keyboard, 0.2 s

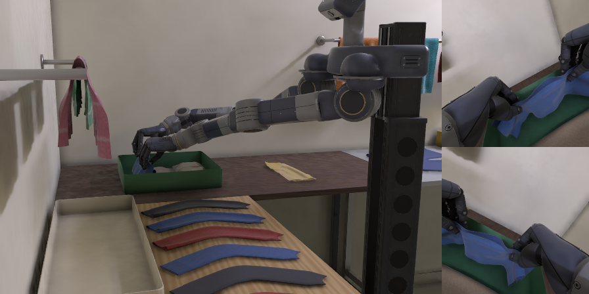R -306 378 1823, -34 85 -39, -84 -47 -28, 0, tips 14 38 125, 21 51 126, 5 51 126, -12 47 121, -28 49 110. L -263 383 1680, -50 85 17, 87 47 16, 0, tips 15 -38 126, 20 -53 126, 4 -49 127, -13 -47 122, -27 -49 109. Base. Camera 468, 0 19 98, 100 0 0

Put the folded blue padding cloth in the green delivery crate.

R> d8 f3 w2 L> d8 f2 w2
